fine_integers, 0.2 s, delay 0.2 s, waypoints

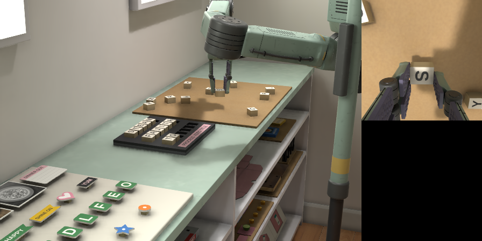R 620 136 78, 0 0 -100, 47 88 0, 29. Base. Camera -855 1239 547, 80 -52 -30, -54 -84 0
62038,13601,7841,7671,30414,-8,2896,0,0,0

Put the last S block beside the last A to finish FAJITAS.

58548,25035,7723,11547,29267,-20,15,-45,40,4
